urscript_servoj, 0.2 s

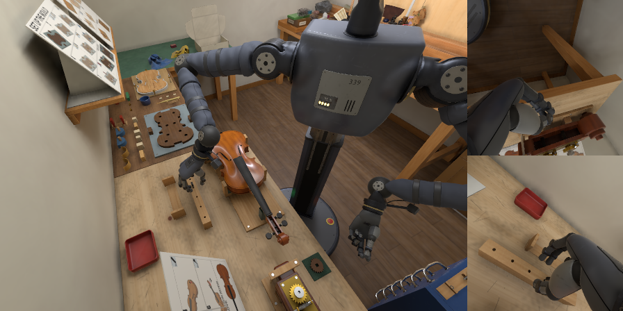R joints 9 80 -43 128 25 -72 99, 382 -391 930, -5 5 -100, 77 -63 -7, 33, tips 15 23 125, 24 71 125, 6 71 125, -10 40 66, -21 39 59. L joints 39 53 -116 123 -36 -78 -65, 360 219 878, 100 -4 0, 0 0 100, 0, tips 15 -42 124, 23 -50 126, 6 -50 125, -10 -42 60, -22 -40 55. Torso joints 808. Base. Camera 735 -12 1610, -59 -34 -73, -44 90 -6
servoj([0.1578, 1.4041, -0.7515, 2.2394, 0.4424, -1.2631, 1.7204]) # right
rq_move(166) # right
set_thumb([0.015, 0.023, 0.125]) # right
set_index([0.024, 0.071, 0.125]) # right
set_middle([0.006, 0.071, 0.125]) # right
set_ring([-0.010, 0.040, 0.066]) # right
set_little([-0.021, 0.039, 0.059]) # right
servoj([0.6723, 0.9324, -2.0298, 2.1518, -0.6279, -1.3672, -1.1416]) # left
rq_move(255) # left
set_thumb([0.015, -0.042, 0.124]) # left
set_index([0.023, -0.050, 0.126]) # left
set_middle([0.006, -0.050, 0.125]) # left
set_ring([-0.010, -0.042, 0.060]) # left
set_little([-0.022, -0.040, 0.055]) # left
set_torso([0.808])
set_base([0.000, 0.000, 0.0000])

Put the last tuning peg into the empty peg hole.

servoj([0.0184, 1.5065, -0.8111, 2.2719, 0.1278, -1.2054, 1.9596]) # right
set_index([0.024, 0.071, 0.126]) # right
set_ring([-0.010, 0.040, 0.065]) # right
servoj([0.6730, 0.9319, -2.0291, 2.1514, -0.6253, -1.3664, -1.1421]) # left
set_thumb([0.016, -0.044, 0.123]) # left
set_index([0.024, -0.049, 0.125]) # left
set_middle([0.006, -0.049, 0.124]) # left
set_ring([-0.010, -0.042, 0.059]) # left
set_little([-0.021, -0.040, 0.054]) # left
set_base([0.000, 0.000, 0.0002])
